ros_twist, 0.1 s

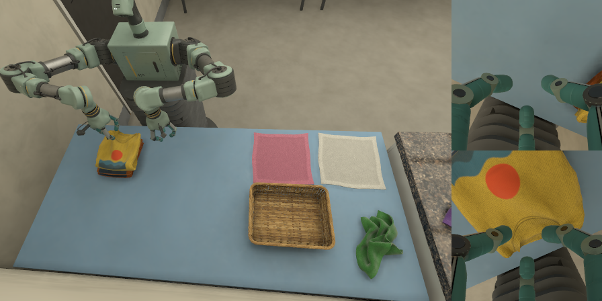R 411 -129 960, 0 0 -100, -86 -50 0, 38, tips 0 -27 146, 23 14 146, -23 14 146. L 409 125 961, 0 0 -100, 87 -49 0, 37, tips 0 27 146, 23 -13 146, -23 -13 147. Base. Camera 969 506 1835, -49 -10 -87, -9 99 -7

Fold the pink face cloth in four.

right_twist: {linear: {x: 0.000, y: 0.000, z: 0.000}, angular: {x: 0.00, y: 0.00, z: 0.00}}
right_gripper: {position: 0.038}
right_thumb: {thumb_x: 0.000, thumb_y: 0.000, thumb_z: 0.000}
right_index: {index_x: 0.000, index_y: 0.000, index_z: 0.000}
right_middle: {middle_x: 0.000, middle_y: 0.000, middle_z: 0.000}
left_twist: {linear: {x: 0.000, y: 0.000, z: 0.000}, angular: {x: 0.00, y: 0.00, z: 0.00}}
left_gripper: {position: 0.037}
left_thumb: {thumb_x: 0.000, thumb_y: 0.000, thumb_z: 0.000}
left_index: {index_x: 0.000, index_y: 0.000, index_z: 0.000}
left_middle: {middle_x: 0.000, middle_y: 0.000, middle_z: 0.000}
cmd_vel: {linear: {x: 0.000, y: 0.251}, angular: {z: 0.00}}
